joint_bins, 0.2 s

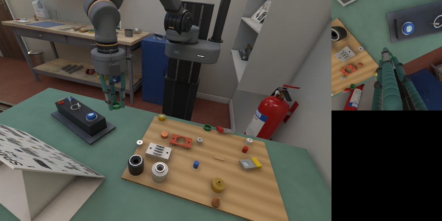R joints 9 13 39 100 -12 48 -46, 574 -163 157, 0 1 -100, 21 -98 -1, 34. Torso joints 889. Base. Camera 1008 124 507, -78 -16 -60, -26 96 8

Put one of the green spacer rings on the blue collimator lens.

144 125 144 97 123 146 110 59 128 128 128 128
